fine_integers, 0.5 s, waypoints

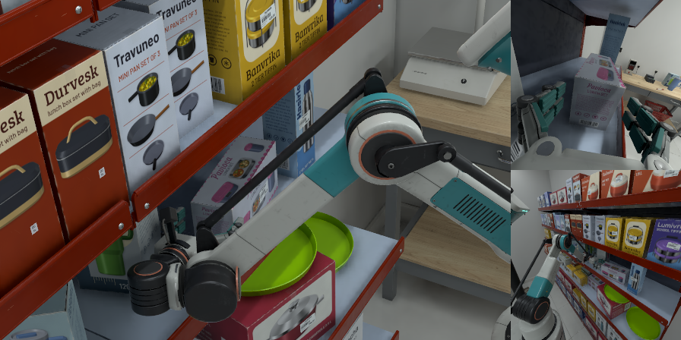R 676 128 86, 20 -96 -21, -98 -21 0, 110. Camera -84 1085 1021, 47 -69 -56, -85 -53 -6
67631,12824,8647,15303,-12397,12373,10997

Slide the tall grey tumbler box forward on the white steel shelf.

65721,15970,14114,17756,-7466,17377,10993
